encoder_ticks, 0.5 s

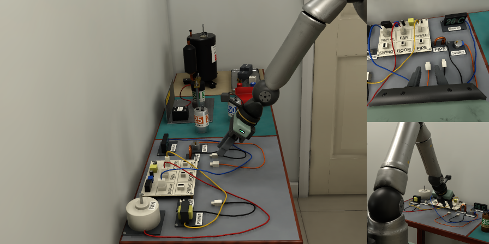R joints -20 37 -11 113 20 -5 -6, 640 80 60, 60 -2 -80, -3 -100 0, 35. Torso joints 475. Camera 590 1291 700, 12 -91 -41, -99 -9 -8
1825,2470,1918,3330,2280,1986,1974,35,475

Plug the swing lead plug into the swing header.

1871,2513,1975,3337,2253,1876,1984,32,475
